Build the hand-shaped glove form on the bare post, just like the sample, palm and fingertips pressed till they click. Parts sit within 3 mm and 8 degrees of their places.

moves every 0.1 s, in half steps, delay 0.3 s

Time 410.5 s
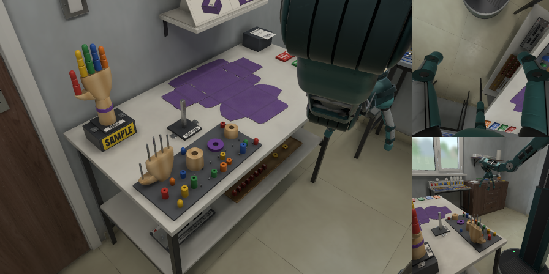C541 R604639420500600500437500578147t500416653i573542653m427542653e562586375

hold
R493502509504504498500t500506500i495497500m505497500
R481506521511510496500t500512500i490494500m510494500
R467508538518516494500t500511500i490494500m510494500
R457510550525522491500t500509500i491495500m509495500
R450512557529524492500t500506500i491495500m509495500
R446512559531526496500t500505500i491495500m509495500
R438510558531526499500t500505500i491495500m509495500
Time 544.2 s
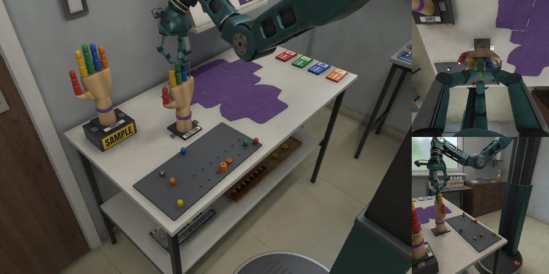C541 R479620485500600501597500526020t500480652i516509652m484509652e531584437

R551572433498492499500
R544580438498490499500
R539584441498490499500m499500500
R536586442500490500500
R536586439500490500500
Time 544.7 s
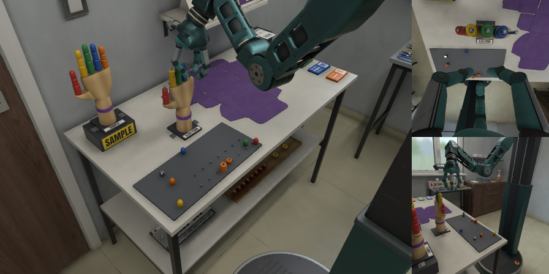C541 R493626468499600500595501532030t500476652i520512652m480511652e542598424

R537584437500488500500
R537580437500488500500
R538580436500490500500
R541578436500490500500
R540578437500490500500
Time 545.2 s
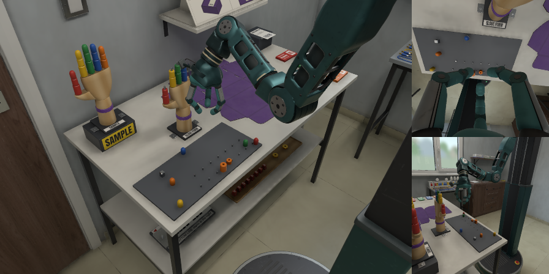C541 R503648453500600500591500541030t500476652i521512652m480512652e553608406

R535576446500492500500
R529574457500494500500
R518560474
R507542488
R502520497
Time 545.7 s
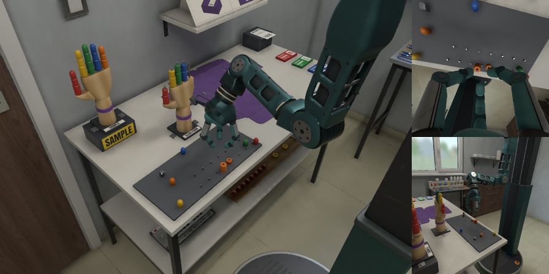C541 R513668437499600500588500548030t500476652i521512652m479512652e563612389

hold
R500500500
hold
R500502500
R500518500
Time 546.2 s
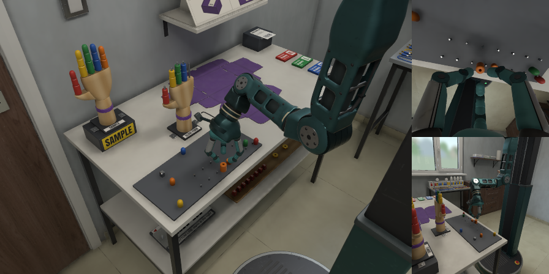C541 R515678433499600500587500550030t500476652i521512652m479512652e565612386

R500536500
R498540499
R497534500
R500520500
hold
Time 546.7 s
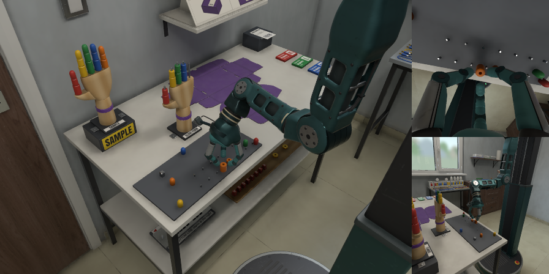C541 R515683433500600500587500549030t500476652i521512652m479512652e565612387

hold
hold
Rt500502500i499499500m502499500
Rt500504500i497498500m504498500
Rm504498500
Rt500504500i497498500m504498500
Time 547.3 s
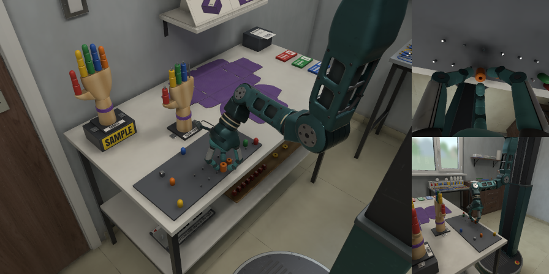C541 R515686433499600500587500549030t500476652i521512652m479512652e565612388

Rt500504500i497498500m504498500
Rt500504500i497498500
Rt500501500m503498499
Rt500505497i492496496m509495495
Rt500510495i487492493m514492492
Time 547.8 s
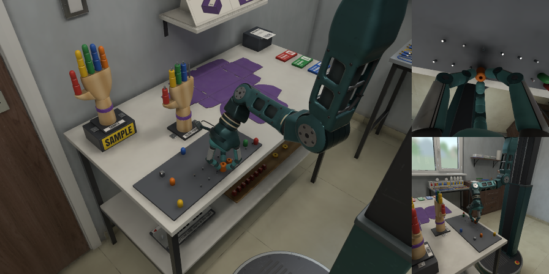C541 R515686433499600500587500549019t500483652i516509652m485509653e565612387

Rt500511494i485491491m515491491
R499496502
R498476503
R493450509500504500500
R482426519498510499500
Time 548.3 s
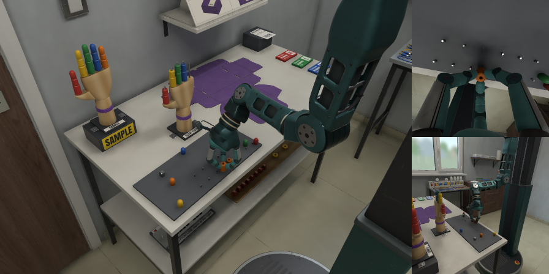C541 R515686433499600500587500549015t500485651i515509652m487507651e565612387

R474410533498518499500
R467404548500524500500
R467406558500526500500
R467410564500526500500
R471414569500528500500
